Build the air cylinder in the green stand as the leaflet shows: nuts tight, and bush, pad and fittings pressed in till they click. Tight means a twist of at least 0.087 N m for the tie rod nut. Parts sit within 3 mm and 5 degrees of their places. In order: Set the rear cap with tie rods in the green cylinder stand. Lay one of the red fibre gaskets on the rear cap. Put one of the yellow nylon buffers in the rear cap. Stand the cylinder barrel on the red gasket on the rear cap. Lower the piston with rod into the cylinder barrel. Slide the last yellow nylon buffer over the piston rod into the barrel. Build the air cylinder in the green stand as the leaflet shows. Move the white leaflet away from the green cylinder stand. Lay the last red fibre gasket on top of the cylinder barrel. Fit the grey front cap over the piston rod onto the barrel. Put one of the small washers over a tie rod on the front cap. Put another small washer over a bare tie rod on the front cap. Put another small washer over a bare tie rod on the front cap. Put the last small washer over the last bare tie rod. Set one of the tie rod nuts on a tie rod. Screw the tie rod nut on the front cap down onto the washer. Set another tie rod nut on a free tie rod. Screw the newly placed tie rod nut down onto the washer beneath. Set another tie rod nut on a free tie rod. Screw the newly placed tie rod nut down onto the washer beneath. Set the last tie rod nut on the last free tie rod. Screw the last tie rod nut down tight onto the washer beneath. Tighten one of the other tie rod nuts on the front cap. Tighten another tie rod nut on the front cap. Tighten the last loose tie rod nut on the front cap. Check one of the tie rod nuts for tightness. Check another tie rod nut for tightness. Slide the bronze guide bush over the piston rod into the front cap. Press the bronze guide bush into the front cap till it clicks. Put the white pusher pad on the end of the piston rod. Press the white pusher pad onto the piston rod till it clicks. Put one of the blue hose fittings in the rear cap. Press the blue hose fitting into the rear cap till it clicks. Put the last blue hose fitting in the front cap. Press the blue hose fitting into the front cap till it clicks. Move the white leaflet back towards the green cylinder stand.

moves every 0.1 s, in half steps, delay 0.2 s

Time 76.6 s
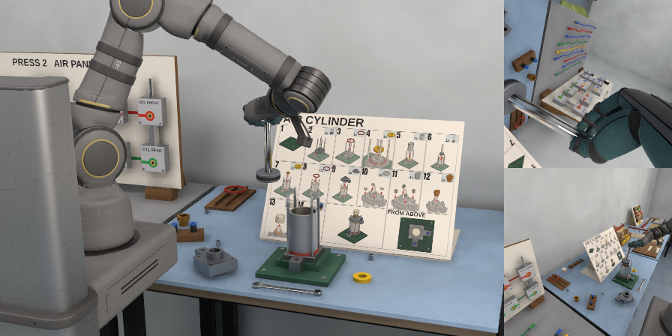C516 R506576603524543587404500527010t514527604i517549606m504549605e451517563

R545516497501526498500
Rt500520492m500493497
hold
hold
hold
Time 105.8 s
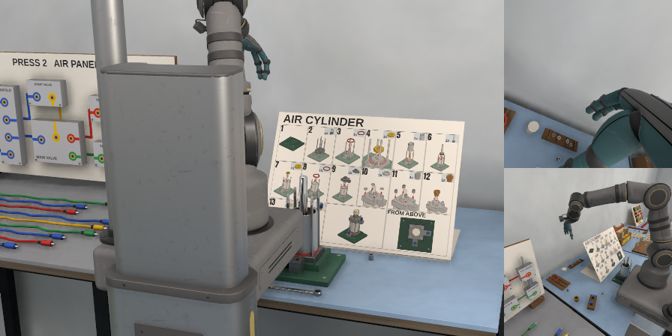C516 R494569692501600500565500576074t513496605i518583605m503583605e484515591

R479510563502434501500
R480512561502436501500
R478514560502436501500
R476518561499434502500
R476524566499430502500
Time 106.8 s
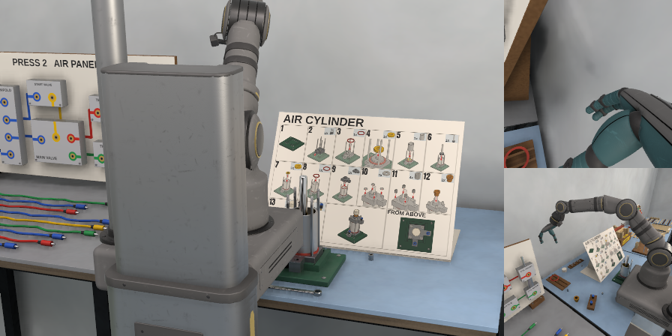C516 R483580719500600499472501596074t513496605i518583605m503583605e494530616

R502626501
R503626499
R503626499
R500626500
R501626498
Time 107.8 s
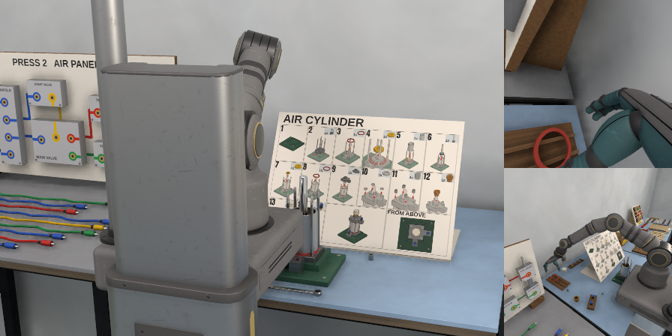C516 R482630721500600500466500594074t513496605i518583605m503583605e500547627

hold
R502498501
hold
hold
R501518498
R501536498
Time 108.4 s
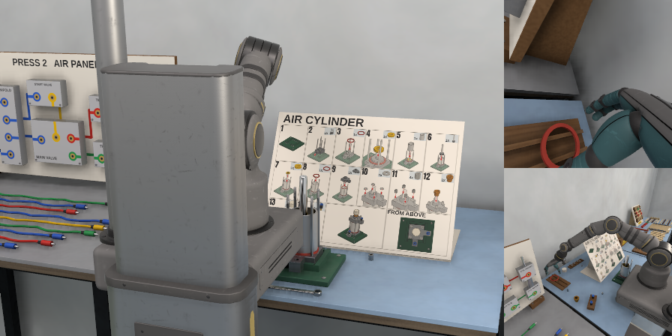C516 R482636721500600500466500594074t513496605i518583605m503583605e500551629

R501548498
R502544501
R501536498
R501526498
R501516498
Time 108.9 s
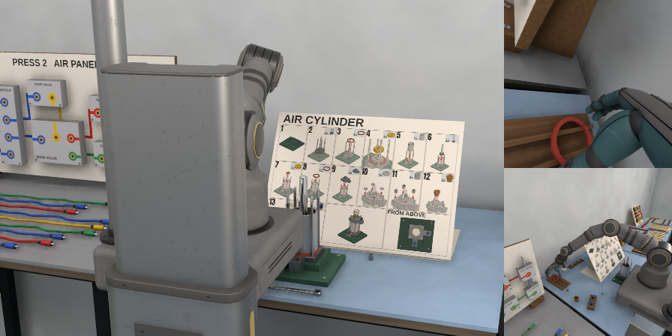C516 R482644721500600500466500594074t513496605i518583605m503583605e500555630

hold
hold
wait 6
Rt500504500i500495500m500494500
hold
Ri500495500
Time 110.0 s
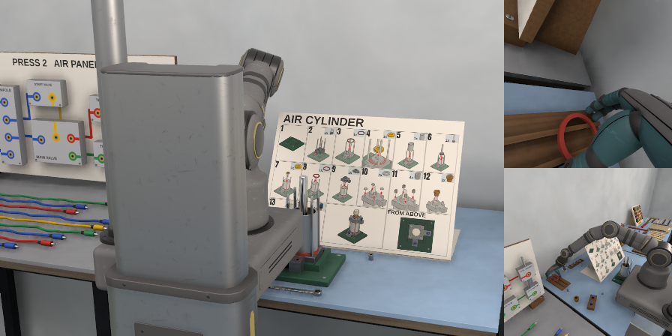C516 R482647720500600500466500594074t513496605i518583605m503583605e501557631

Rt500503500i500496500m500495501
Rt500504500i500495500m500495501
Rm500495500
Rt500504500i500495500m500495500
Ri500495500
Rt500504500i500495500m500500499
Rt500502500i500499500m500499500
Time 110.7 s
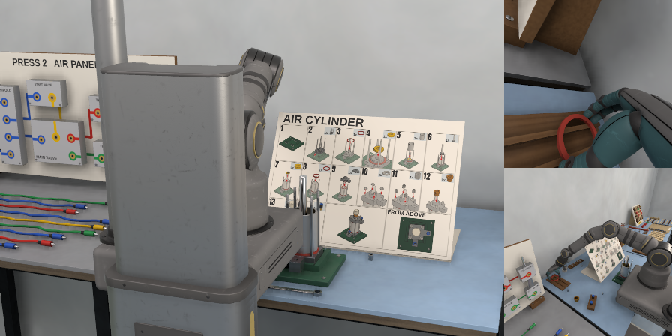C516 R482646720500600500466500594059t512502605i518573605m504575605e501557631

Rt501506500i499497500m500497500
R503500499t501510500i499495500m500495500
hold
Ri500493500m500495500
Rt501509500m499494500
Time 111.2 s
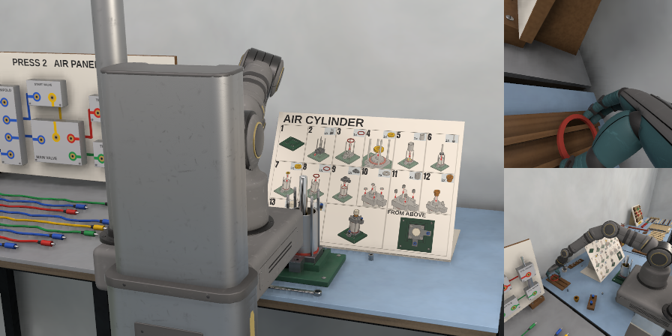C516 R482646720500600500466500594057t512504605i518572605m504575605e501557631

Ri500492500
hold
hold
R501488498
R501474498
R503462499
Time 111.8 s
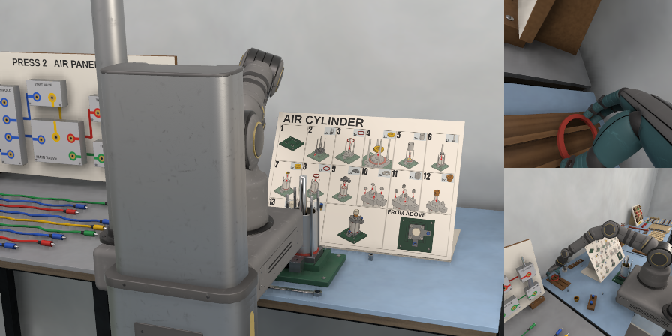C516 R482646720500600500466500594056t512504604i518571606m503574605e501557631

R503458499t501510500m500499499
R503470499t500509499i500493499m500495499
Rt500508499i500493499m500494499
Rt499502500i500496500m500495500
R500498500t500502501i500496501m500496501
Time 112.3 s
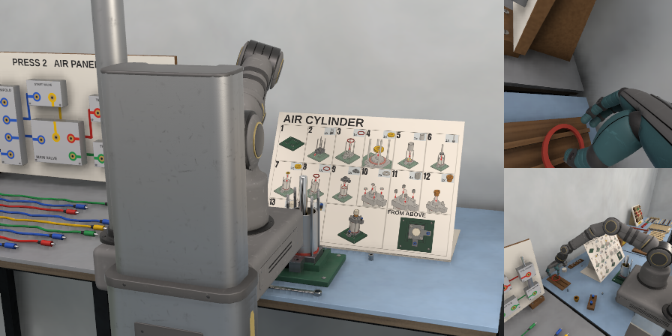C516 R482640720500600500466500594040t513514604i518563605m503569605e500553630

Rt500502501m500496501
Rt500504500i500495500m500496500
Rt500505500i500493500m500495500
Rt500505500i500493500m500495500
Rt500505500i500494500m500495500
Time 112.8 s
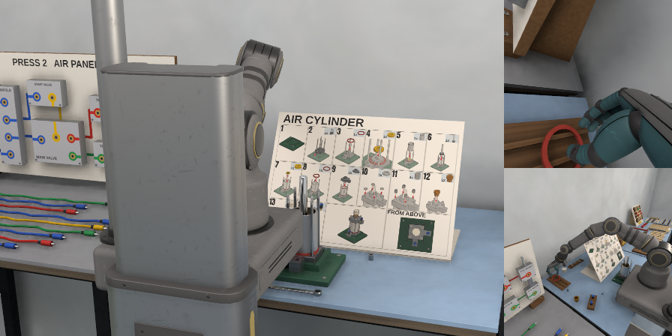C516 R482640720500600500466500594026t513520605i518555606m503561605e500552629

Rt500505500i500493500m500495500
Rt500505500i500493500m500495500
Rt500505500i500493499m500495500
Rt499505500i500495499m500495500
R503498499t499505500m500495500
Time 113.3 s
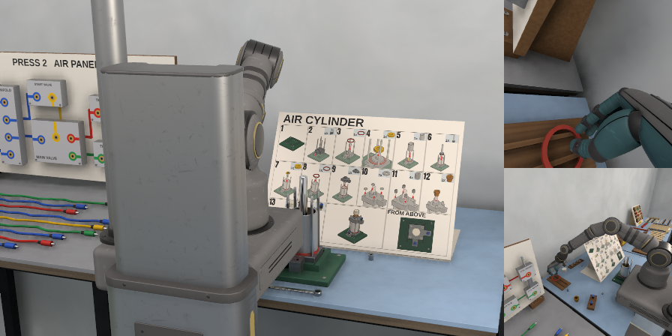C516 R482640720500600500466500594010t513527605i518546606m503554605e500552630

R503496497t500498500i500505501m501500500
R506486492500502500500t500491500i500517501m500507500
R507476483500504500500t500485500i500521501m500513500
R506476485t500482500i500521499m500517500
Rt500481500i500519499m500518500
